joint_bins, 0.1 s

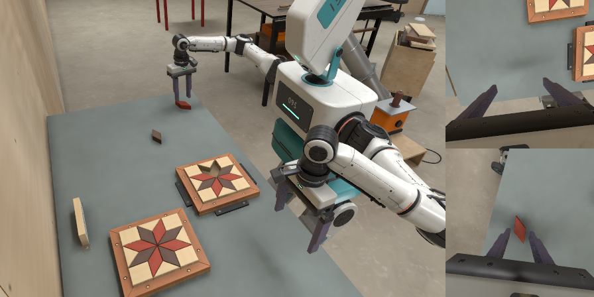R joints 114 91 -105 95 -90 98 -101, 365 -550 918, 0 0 -100, 97 26 0, 52. L joints 107 77 -78 117 -72 113 48, 343 360 1028, 1 -1 -100, 7 -100 1, 128. Torso joints 308. Base. Camera 726 740 1657, -32 -72 -62, -92 38 4

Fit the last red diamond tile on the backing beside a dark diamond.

128 128 128 128 128 128 128 104 127 136 129 124 124 131 115 254 128 128 128 128
